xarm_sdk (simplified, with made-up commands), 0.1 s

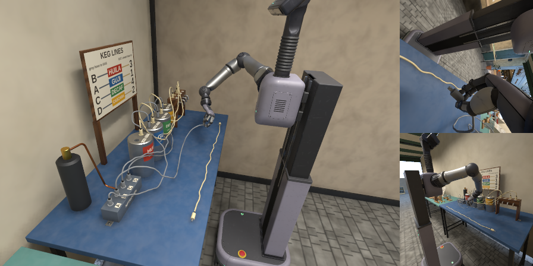R 375 -183 150, 28 35 -89, -80 60 -1, 9, tips 12 27 105, 20 50 106, 5 47 106, -9 36 46. Base. Camera 240 961 726, 13 -87 -48, -98 -17 5
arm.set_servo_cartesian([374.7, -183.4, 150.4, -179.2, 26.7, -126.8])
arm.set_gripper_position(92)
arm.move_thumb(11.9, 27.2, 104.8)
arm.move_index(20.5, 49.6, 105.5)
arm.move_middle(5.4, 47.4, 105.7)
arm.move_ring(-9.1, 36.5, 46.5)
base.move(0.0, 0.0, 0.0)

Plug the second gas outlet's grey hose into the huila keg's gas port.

arm.set_servo_cartesian([396.5, -129.7, 190.4, -179.7, 38.2, -135.1])
arm.set_gripper_position(0)
arm.move_thumb(14.0, 45.3, 98.8)
arm.move_index(18.5, 40.1, 101.9)
arm.move_middle(4.7, 38.8, 101.4)
arm.move_ring(-9.1, 36.5, 46.4)
